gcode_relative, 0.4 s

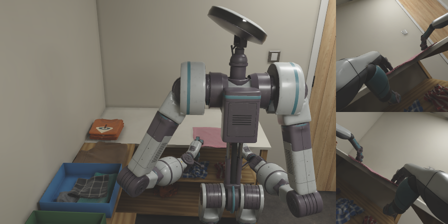R 513 -112 778, 74 24 -63, 60 20 77, 85, tips 21 6 153, 30 110 154, 6 111 155. L 509 115 777, 74 -23 -64, -61 19 -77, 86, tips 21 -5 153, 30 -111 155, 6 -111 154. Base. Camera -1224 227 1815, 91 5 -41, 5 -100 0

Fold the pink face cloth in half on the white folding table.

T1 G91 G1 X1.3 Y2.5 Z7.8 A-0.5 B0.5 C-0.5 S80.9
T2 G91 G1 X2.4 Y-2.5 Z10.8 A0.0 B0.0 C0.0 S80.7
T2 M100 (middle) -1.2 0.6 0.1
